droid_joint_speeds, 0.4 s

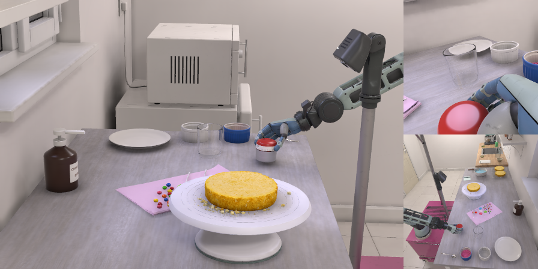R joints 22 26 100 128 -31 0 64, 402 451 55, -59 50 -64, 65 76 1, 56, tips 13 5 104, 18 73 105, 3 74 105, -11 71 103, -23 69 92. Camera -1469 568 657, 96 4 -29, 5 -100 2

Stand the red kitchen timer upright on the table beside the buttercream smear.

[-0.03, 0.01, -0.06, 0.02, -0.01, -0.04, -0.02, 0.49, 0.000, 0.000, 0.000, 0.000, 0.000, 0.000, 0.000, 0.000, 0.000, 0.000, 0.000, 0.000, 0.000, 0.000, 0.000]
